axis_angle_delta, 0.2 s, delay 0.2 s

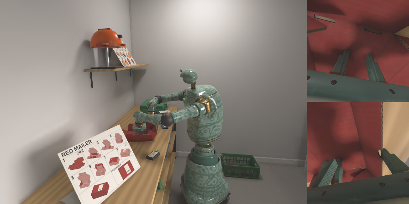R 496 30 63, 8 26 -96, -100 3 -8, 100. L 595 77 17, 1 -25 -97, 100 -1 1, 39. Base. Camera 562 1564 668, -6 -97 -23, -100 7 -3

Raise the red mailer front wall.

right position: 3.6 0.0 0.0; rotation: 0.01 0.99 0.10 3.3; gripper: 9.9
left position: 0.0 0.0 -0.7; rotation: 0.15 -0.73 -0.67 0.2; gripper: 3.9
base: 0.0 0.0 0.0
